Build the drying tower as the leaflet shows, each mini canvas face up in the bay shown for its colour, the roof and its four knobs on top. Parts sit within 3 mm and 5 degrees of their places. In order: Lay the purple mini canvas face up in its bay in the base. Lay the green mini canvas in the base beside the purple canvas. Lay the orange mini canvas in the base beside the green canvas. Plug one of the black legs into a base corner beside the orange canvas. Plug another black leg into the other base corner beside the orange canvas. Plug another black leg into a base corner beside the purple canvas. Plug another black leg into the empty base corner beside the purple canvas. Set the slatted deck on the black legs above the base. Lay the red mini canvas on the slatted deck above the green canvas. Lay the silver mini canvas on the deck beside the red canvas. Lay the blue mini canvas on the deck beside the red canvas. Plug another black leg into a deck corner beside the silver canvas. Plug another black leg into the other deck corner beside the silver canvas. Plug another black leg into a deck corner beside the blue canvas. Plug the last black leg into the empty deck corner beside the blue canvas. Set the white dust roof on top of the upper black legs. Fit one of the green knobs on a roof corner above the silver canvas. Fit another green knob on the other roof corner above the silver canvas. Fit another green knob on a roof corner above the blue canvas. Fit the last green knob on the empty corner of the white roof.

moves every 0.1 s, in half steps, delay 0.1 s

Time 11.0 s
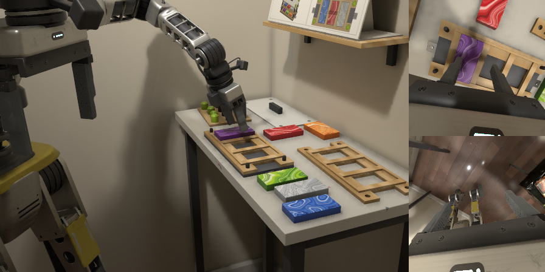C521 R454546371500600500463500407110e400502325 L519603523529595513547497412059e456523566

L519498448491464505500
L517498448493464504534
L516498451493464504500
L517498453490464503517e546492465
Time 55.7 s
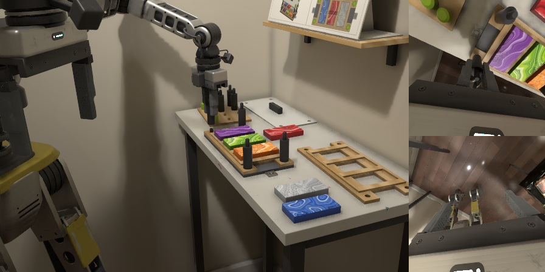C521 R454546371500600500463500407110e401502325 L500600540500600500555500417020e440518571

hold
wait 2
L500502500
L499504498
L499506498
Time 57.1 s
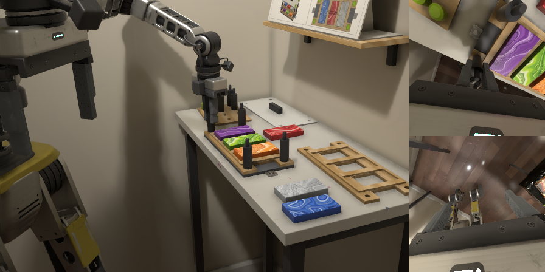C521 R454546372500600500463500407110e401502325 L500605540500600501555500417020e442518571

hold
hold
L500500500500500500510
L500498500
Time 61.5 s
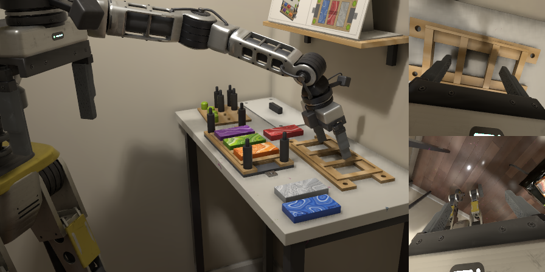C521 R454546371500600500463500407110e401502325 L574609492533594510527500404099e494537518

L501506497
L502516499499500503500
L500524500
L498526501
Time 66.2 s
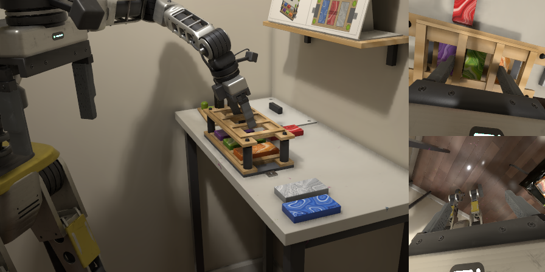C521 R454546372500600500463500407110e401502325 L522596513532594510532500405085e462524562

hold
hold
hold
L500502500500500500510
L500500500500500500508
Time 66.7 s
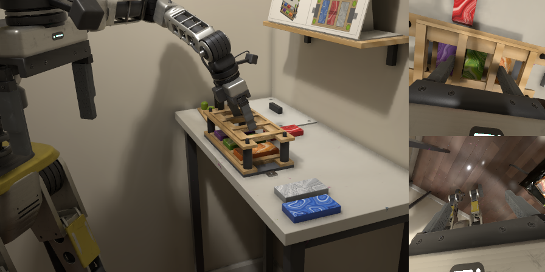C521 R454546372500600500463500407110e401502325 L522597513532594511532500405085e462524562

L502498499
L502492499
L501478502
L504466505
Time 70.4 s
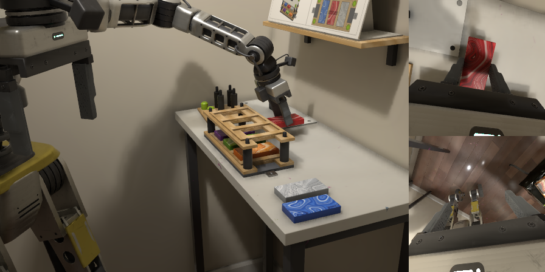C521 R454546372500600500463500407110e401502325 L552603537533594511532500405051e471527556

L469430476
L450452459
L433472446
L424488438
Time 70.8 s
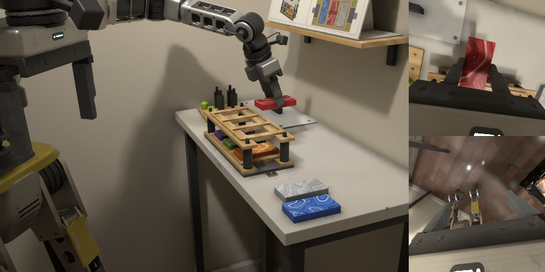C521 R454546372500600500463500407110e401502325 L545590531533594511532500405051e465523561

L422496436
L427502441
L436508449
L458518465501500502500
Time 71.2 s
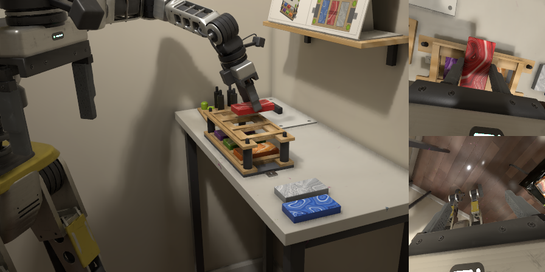C521 R454546371500600500463500407110e401502325 L526588517533594511532500405051e461522563

L480522483
L494514495
L497506499
hold
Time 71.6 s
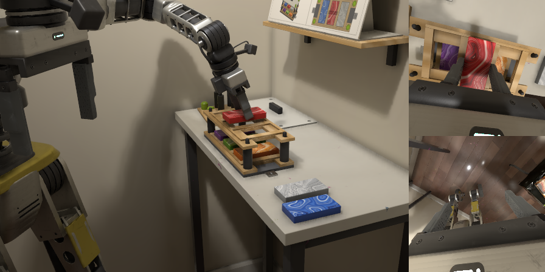C521 R454546372500600500463500407110e401502325 L522591513533594511532500405051e461523563

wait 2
L502502499
L503506501
L503510501
L500510500
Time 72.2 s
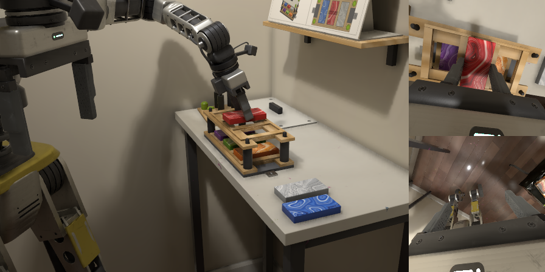C521 R454546371500600500463500407110e401502325 L522592513532594511532500405051e461523563

L500510500
L500508500
L500506500
hold
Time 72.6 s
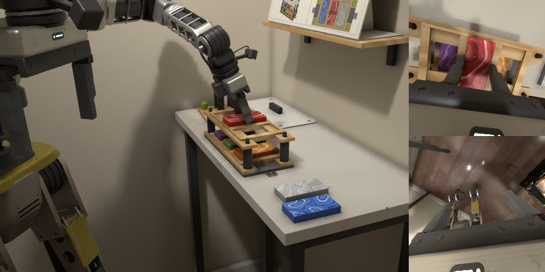C521 R454546372500600500463500407110e401502325 L522594513532594511532500405051e462524563

hold
L500500500500500500510
L500500500500500500508
L502496499
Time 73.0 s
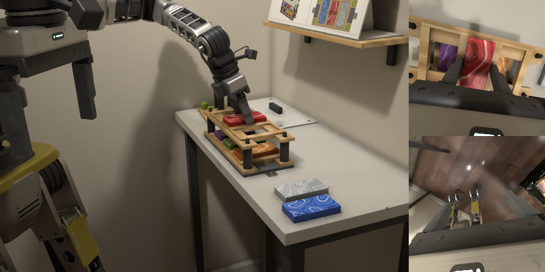C521 R454546371500600500463500407110e401502325 L522594513533594511532500405061e462524563

L502492499
L500482500
L501470496
L509464476499500504500
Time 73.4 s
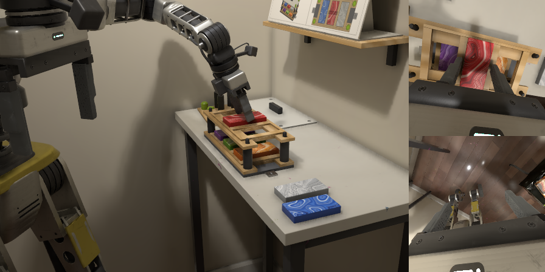C521 R454546372500600500463500407110e401502325 L522592513533594511532500405059e461523563

L519470454496500508500e542496474
L529488432497500509500e565500454
L535508416497500511500e579504438
L537518411496500514500e578510428
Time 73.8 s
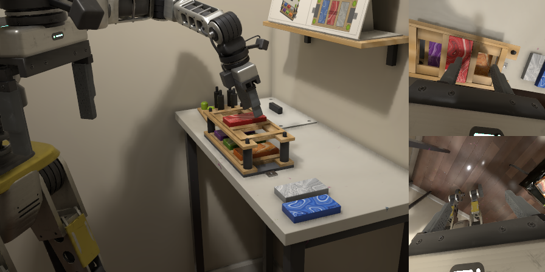C521 R454546372500600500463500407110e401502325 L527587501527596509532500405059e470523557

L537518409494500514500
L535520410494500514500
L537518409494500514500
L537518409494500514500
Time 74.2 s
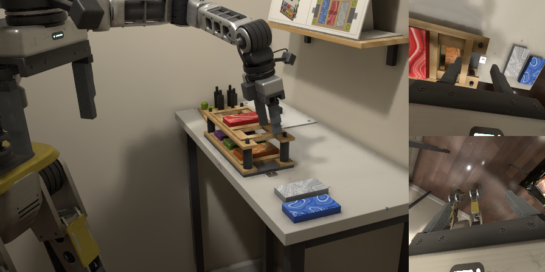C521 R454546372500600500463500407110e401502325 L535591481516599505532500405059e486526540

L535520412495500512500
L536528413495500512500
L533536417495500512500
L527548433497500509500
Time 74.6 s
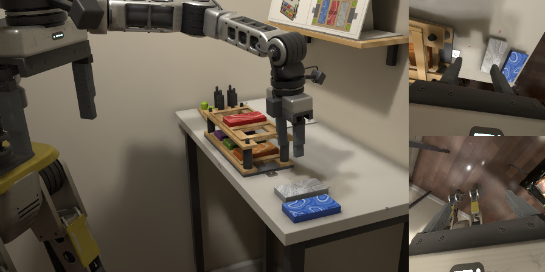C521 R454546372500600500463500407110e401502325 L543597461504600502532500405059e495529519

L519558454495500506500
L511550476497500503500
L506534492
L502518499
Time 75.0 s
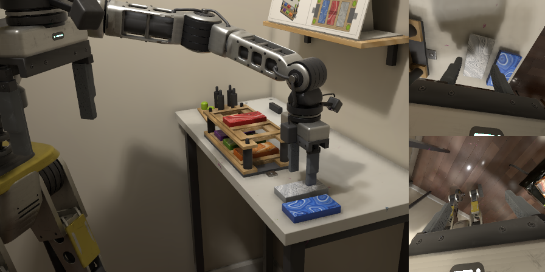C521 R454546372500600500463500407110e401502325 L546608452499600500532500405059e497536502

L501506502
hold
hold
L500506500
L498514501499502498500
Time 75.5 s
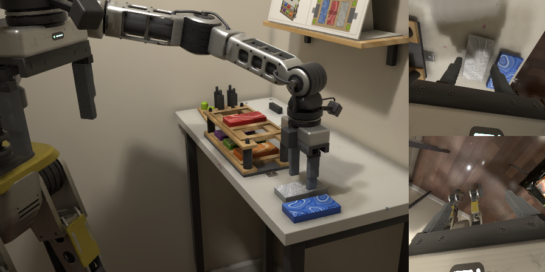C521 R454546372500600500463500407110e401502325 L547609452500600500532500405059e497537502

L497522499
L498522501
L500518500
L500512500
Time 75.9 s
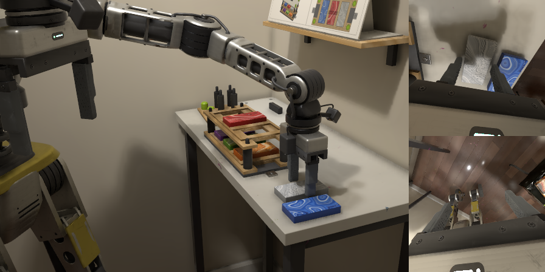C521 R454546372500600500463500407110e401502325 L546613452500600500531499405059e496539501

hold
hold
L500500500500500500484
hold
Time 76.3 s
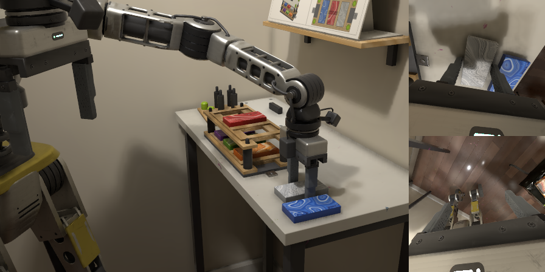C521 R454546372500600500463500407110e401502325 L546615452501600500531499405059e496540501

hold
hold
L500498500
L500484500
L499464504
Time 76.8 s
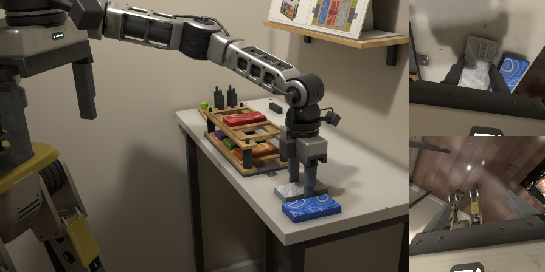C521 R454546372500600500463500407110e401502325 L546615452501600500531499405051e496540501

L495438512
L489420524
L483416539
L476422551501500502500
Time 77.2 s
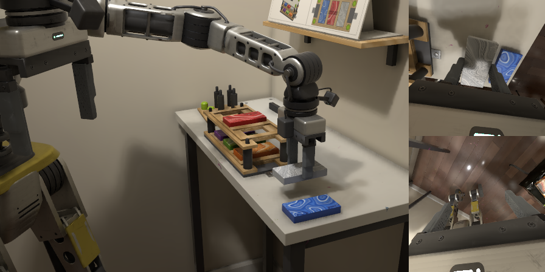C521 R454546371500600500463500407110e401502325 L545602455501600500531499405051e497533508

L473432561
L470442570
L467456577
L465470582
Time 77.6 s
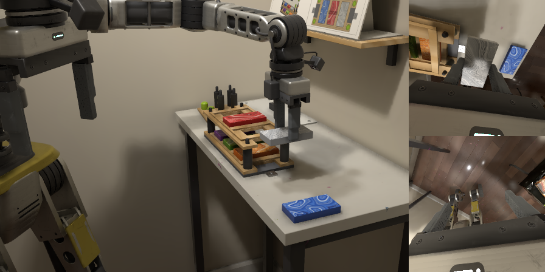C521 R454546371500600500463500407110e401502325 L540588466501600500531499405051e494526525

L462494585
L462516585
L466530580
L472536565
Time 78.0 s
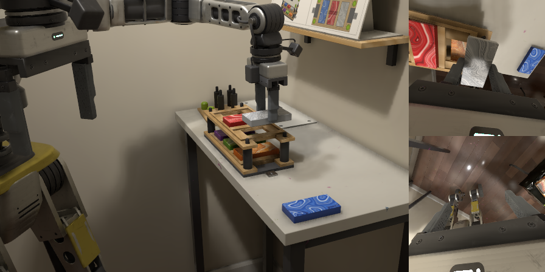C521 R454546372500600500463500407110e401502325 L531584487501600500531499405051e484525542

L483536541
L493528517
L497514505
L500504500
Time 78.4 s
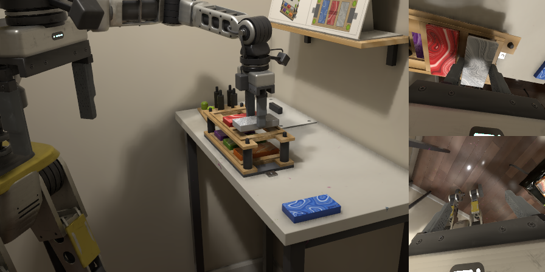C521 R454546372500600500463500407110e400502325 L527592497500600500531500405051e478526549

hold
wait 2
L502502499500498500500
L502506499
L500510500
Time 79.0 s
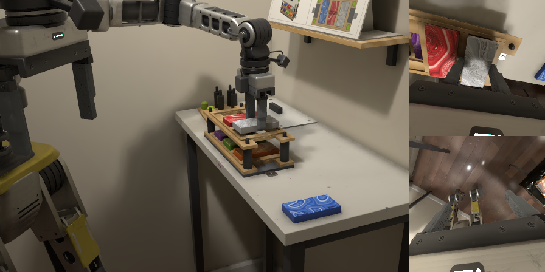C521 R454546372500600500463500407110e401502325 L527593497500600500532500405051e478526549

L500510500
L500508500
L500508500
L500506500
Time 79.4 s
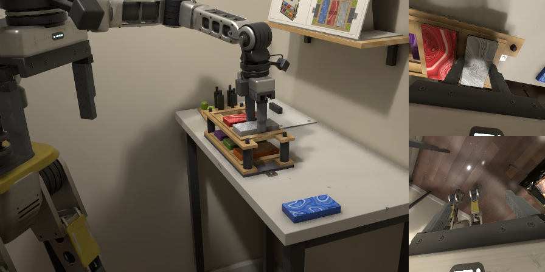C521 R454546372500600500463500407110e401502325 L527595497500600500532500405051e479527549

hold
hold
L500500500500500500510
L500500500500498500508
L500496500
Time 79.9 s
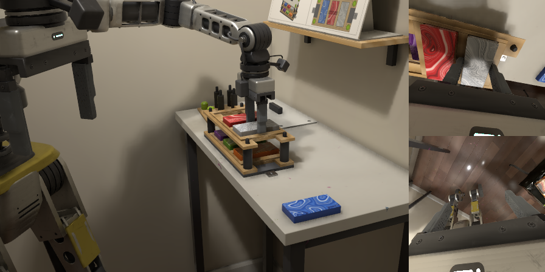C521 R454546372500600500463500407110e401502325 L527595497500600500532499405061e479527549

L500492500
L502482499
L503472495
L506466479501502497500e513484488
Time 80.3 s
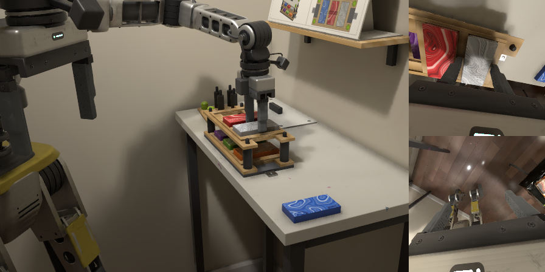C521 R454546372500600500463500407110e401502325 L527593496501600500533499406059e479527549

L512470457503502495500
L522488435503500495500
L527510418503500495507
L528520409502500493500
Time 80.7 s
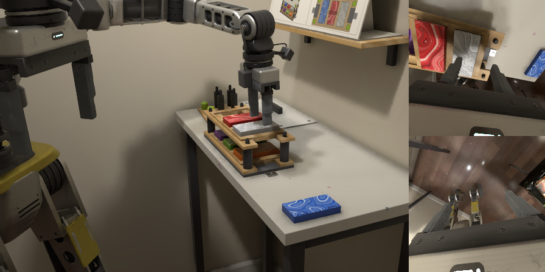C521 R454546372500600500463500407110e401502325 L530587488503600501532500405059e484525543

L528524409501500491500
L529524411503502491500
L529522411503502491500
L528522409501502491500
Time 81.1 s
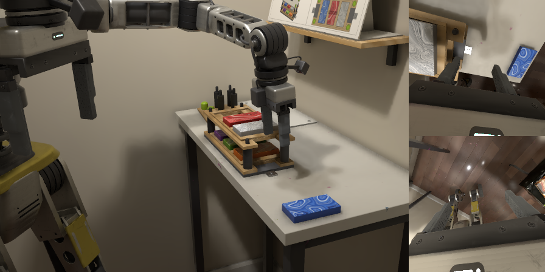C521 R454546372500600500463500407110e401502325 L537592468509600503532500405066e493528526

L528524409501500491500
L529524411501500491500
L530526413502502493500
L525536425502502493500
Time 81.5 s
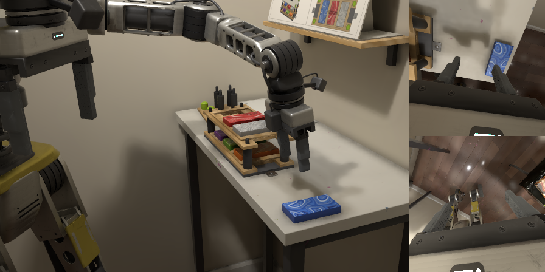C521 R454546372500600500463500407110e401502325 L543598447515599505531500405066e498531506

L519546442502500493500
L511542467501500496500
L505530488
L502516499
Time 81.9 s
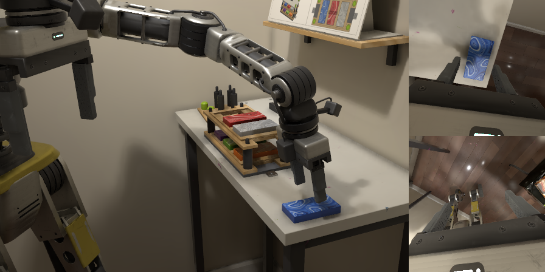C521 R454546371500600500463500407110e401502325 L547605434518598506531500405066e496536488

hold
hold
L503508501
L504516501500502500500
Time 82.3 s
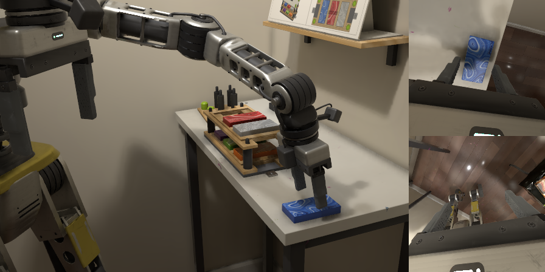C521 R454546371500600500463500407110e401502325 L547608434519598506531500405066e496537488

L504522499
L502524499
L500520500
L500512500
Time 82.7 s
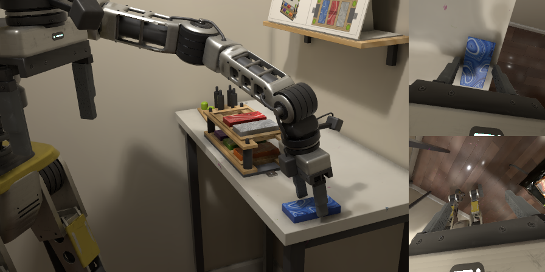C521 R454546371500600500463500407110e401502325 L548613434519598506530500405066e495539486

L500506500
hold
hold
L500500500500500500477
hold
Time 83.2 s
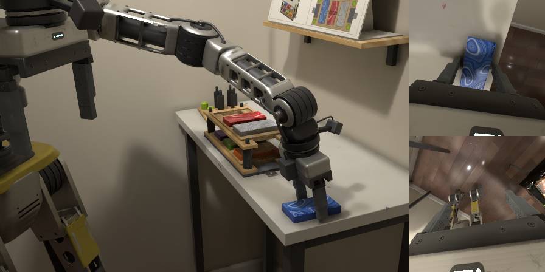C521 R454546372500600500463500407110e401502325 L548614434519598506530500405066e495540485

hold
hold
L498490501
L499472504
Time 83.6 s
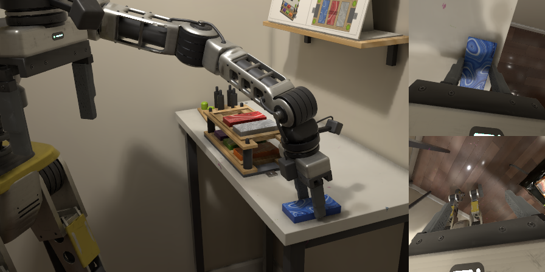C521 R454546372500600500463500407110e401502325 L548615434519598506530500405051e495540485

L494454523500500500490
L483444553
L474440577
L470442587
